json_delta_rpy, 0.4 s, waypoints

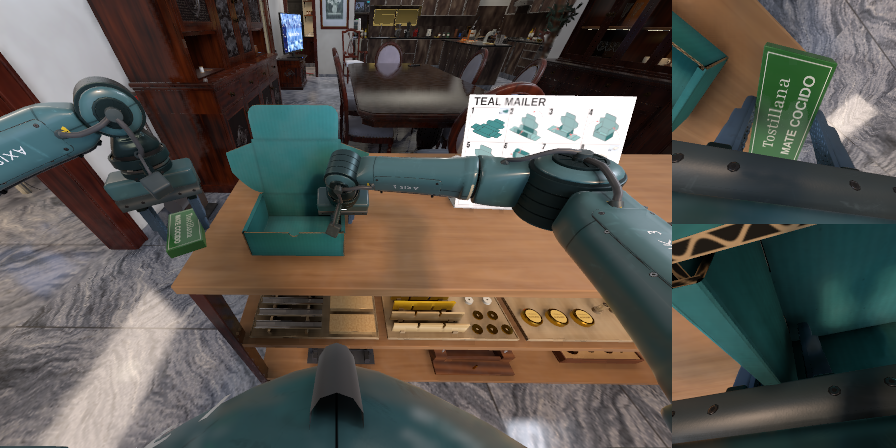R 562 -16 841, 44 -1 -90, 1 100 -1, 30. L 422 286 938, 1 0 -100, -48 88 0, 55. Base. Head 0 42. Camera 111 0 1225, 75 0 -67, 0 -100 0

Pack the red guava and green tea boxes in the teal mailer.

{"right": {"position": {"x": 2.3, "y": -2.3, "z": -17.4}, "rotation": {"roll": -3.8, "pitch": -3.0, "yaw": 0.1}}, "left": {"position": {"x": 1.1, "y": 0.2, "z": -1.0}, "rotation": {"roll": 0.0, "pitch": 0.1, "yaw": 0.0}, "grip": 0.42}, "base": {"forward": 0.1, "left": 0.0, "turn_left": 0.0}}
